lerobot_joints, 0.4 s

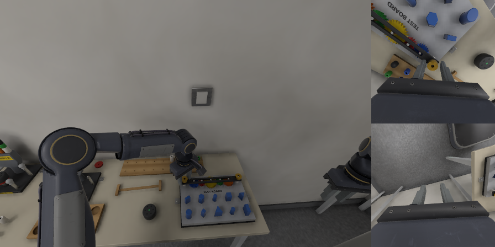R joints 1 2 -50 97 -12 67 -34, 268 -527 152, 0 0 -100, 21 98 0, 37. L joints -13 49 34 90 -44 69 97, 435 -39 72, -1 1 -100, -55 84 1, 37. Torso joints 410. Base. Camera 59 -10 658, 79 -7 -60, -9 -100 0
{"right_j1.pos": 0.7, "right_j2.pos": 1.7, "right_j3.pos": -49.5, "right_j4.pos": 96.9, "right_j5.pos": -12.4, "right_j6.pos": 67.1, "right_j7.pos": -34.2, "right_grip.pos": 34, "left_j1.pos": -13.0, "left_j2.pos": 49.1, "left_j3.pos": 33.9, "left_j4.pos": 90.1, "left_j5.pos": -43.7, "left_j6.pos": 69.1, "left_j7.pos": 97.5, "left_grip.pos": 34, "t1.pos": 410.3, "forward.pos": 0.0, "left.pos": 0.0, "turn_left.pos": 0.0}

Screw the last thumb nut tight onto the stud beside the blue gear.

{"right_j1.pos": 0.7, "right_j2.pos": 1.7, "right_j3.pos": -49.5, "right_j4.pos": 96.9, "right_j5.pos": -12.4, "right_j6.pos": 67.0, "right_j7.pos": -34.2, "right_grip.pos": 34, "left_j1.pos": -19.7, "left_j2.pos": 46.3, "left_j3.pos": 23.3, "left_j4.pos": 90.2, "left_j5.pos": -36.1, "left_j6.pos": 64.9, "left_j7.pos": 145.8, "left_grip.pos": 34, "t1.pos": 410.3, "forward.pos": -0.2, "left.pos": 0.1, "turn_left.pos": 0.0}
